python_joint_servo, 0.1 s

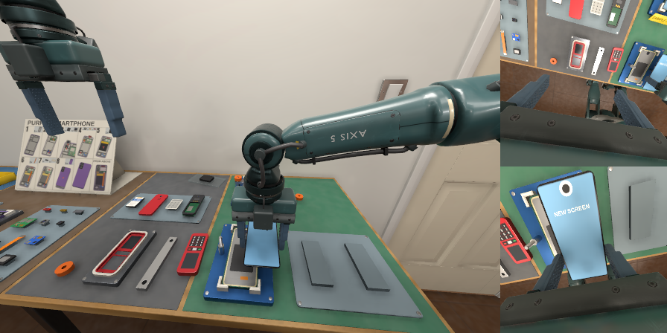R joints 126 13 -109 103 -57 75 -101, 371 2 917, 0 -1 -100, 0 -100 1, 69. L joints 154 48 -121 84 128 -115 33, 388 317 1144, 0 0 -100, 0 -100 0, 110. Torso joints 247. Base. Camera 121 7 1207, 90 7 -43, 8 -100 0
right.servo_j([2.192, 0.228, -1.903, 1.801, -0.999, 1.309, -1.757])
right.gripper.move(0.069)
left.servo_j([2.694, 0.835, -2.110, 1.462, 2.235, -2.002, 0.571])
left.gripper.move(0.110)
torso.move(0.247)
base.move(0.000, 0.000, 0.000)

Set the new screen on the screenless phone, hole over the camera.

right.servo_j([2.158, 0.117, -1.901, 1.723, -1.005, 1.278, -1.726])
right.gripper.move(0.065)
left.servo_j([2.693, 0.835, -2.110, 1.464, 2.235, -2.000, 0.572])
